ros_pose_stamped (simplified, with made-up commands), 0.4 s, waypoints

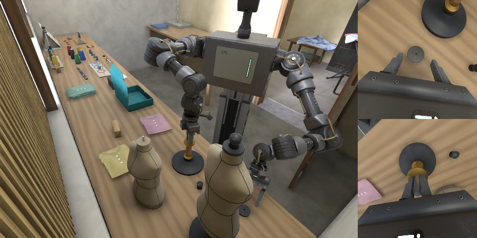R 508 -57 942, 0 0 -100, 70 72 0, 16. L 602 264 830, 58 -2 -81, -4 -100 0, 72. Camera 1174 239 1582, -72 -38 -58, -49 87 2
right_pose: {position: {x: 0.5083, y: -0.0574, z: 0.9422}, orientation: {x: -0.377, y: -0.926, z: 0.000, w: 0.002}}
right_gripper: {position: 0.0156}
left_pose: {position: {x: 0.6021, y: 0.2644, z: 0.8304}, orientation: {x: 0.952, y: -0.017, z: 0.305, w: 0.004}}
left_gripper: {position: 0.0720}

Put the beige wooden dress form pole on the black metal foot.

right_pose: {position: {x: 0.5078, y: -0.0566, z: 0.9421}, orientation: {x: -0.757, y: -0.654, z: 0.004, w: 0.000}}
right_gripper: {position: 0.0000}
left_pose: {position: {x: 0.6022, y: 0.2644, z: 0.8304}, orientation: {x: 0.952, y: -0.017, z: 0.305, w: 0.004}}
